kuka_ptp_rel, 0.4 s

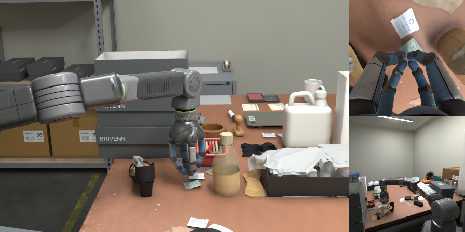R joints -133 -76 -108 56 111 -83 -59, 630 -217 52, 1 -2 -100, -43 -90 1, 11, tips 0 -14 148, 12 1 147, 1 13 148, -11 1 147. Camera -157 -1075 578, 62 72 -30, 75 -66 -3

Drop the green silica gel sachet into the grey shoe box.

PTP_REL {A1 -0.19, A2 -0.16, A3 0.26, A4 -0.69, A5 0.03, A6 -0.51, A7 -1.34}
GRIP(62.5)
SET_thumb({thumb_x 0.0, thumb_y -10.7, thumb_z -1.9})
SET_index({index_x 12.5, index_y -0.2, index_z -1.0})
SET_middle({middle_x 0.0, middle_y 12.9, middle_z -1.1})
SET_ring({ring_x -13.8, ring_y 0.3, ring_z -1.0})
